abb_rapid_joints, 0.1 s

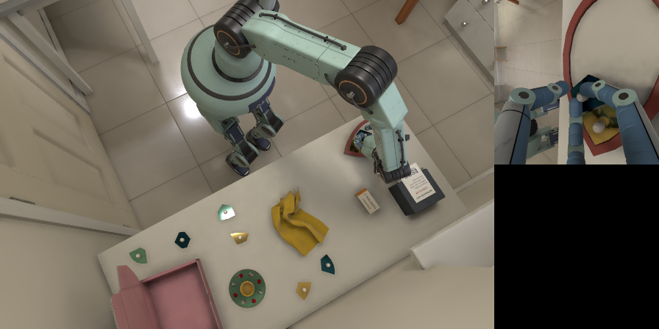R joints 1 56 86 35 66 30, 429 127 803, -43 53 -73, 39 -62 -68, 15, tips 0 -19 147, 13 6 145, -13 6 146. Torso joints 283. Base. Camera 365 -456 1933, -16 20 -97, 78 63 0
MoveAbsJ [0.6,55.7,86.2,35.2,66.0,30.2], vmax, fine, tool0;
g_MoveTo 15.4;
Set_thumb [0.0,-19.3,146.9];
Set_index [12.7,6.1,145.4];
Set_middle [-12.6,5.8,146.0];
Set_torso [283.1];
Set_base [0.0,0.0,0.0];

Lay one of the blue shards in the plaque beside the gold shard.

MoveAbsJ [0.6,56.1,86.1,35.3,65.6,30.0], vmax, fine, tool0;
g_MoveTo 1.0;
Set_thumb [0.0,-18.7,146.3];
Set_index [7.9,4.9,143.4];
Set_middle [-7.8,5.0,143.7];
Set_base [-0.1,0.0,0.0];
